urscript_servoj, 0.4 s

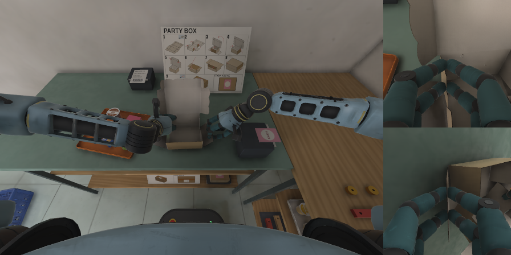R joints 92 54 -108 112 111 -46 -46, 432 -77 45, -1 59 -81, -1 81 59, 0, tips 18 -5 131, 19 6 130, -19 7 130, -19 -4 130. L joints 100 44 -120 135 -155 70 16, 472 96 74, 75 -14 -65, -12 -99 8, 0, tips 19 6 131, 19 -7 131, -19 -8 131, -19 5 131. Torso joints 622. Base. Head 0 54. Camera 126 0 512, 58 0 -81, 0 -100 0
servoj([1.6065, 0.9390, -1.8845, 1.9514, 1.9341, -0.7964, -0.7973]) # right
rq_move(255) # right
set_thumb([0.018, -0.005, 0.131]) # right
set_index([0.019, 0.006, 0.130]) # right
set_middle([-0.019, 0.007, 0.130]) # right
set_ring([-0.019, -0.004, 0.130]) # right
servoj([1.7405, 0.7725, -2.0862, 2.3570, -2.6996, 1.2139, 0.2878]) # left
rq_move(255) # left
set_thumb([0.019, 0.006, 0.131]) # left
set_index([0.019, -0.007, 0.131]) # left
set_middle([-0.019, -0.008, 0.131]) # left
set_ring([-0.019, 0.005, 0.131]) # left
set_torso([0.622])
set_base([0.000, 0.000, 0.0000])
set_head([0.0006, 0.9492])

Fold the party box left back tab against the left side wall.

servoj([1.6084, 0.9402, -1.8868, 1.9545, 1.9271, -0.7902, -0.7845]) # right
set_thumb([0.018, 0.013, 0.121]) # right
set_index([0.019, -0.020, 0.113]) # right
set_middle([-0.019, -0.019, 0.114]) # right
set_ring([-0.019, 0.018, 0.117]) # right
servoj([1.7279, 0.7672, -2.0956, 2.3649, -2.7366, 1.2333, 0.3072]) # left
set_thumb([0.019, 0.005, 0.130]) # left
set_index([0.019, -0.004, 0.129]) # left
set_middle([-0.019, -0.005, 0.129]) # left
set_ring([-0.019, 0.001, 0.129]) # left
set_head([0.0024, 0.9481])
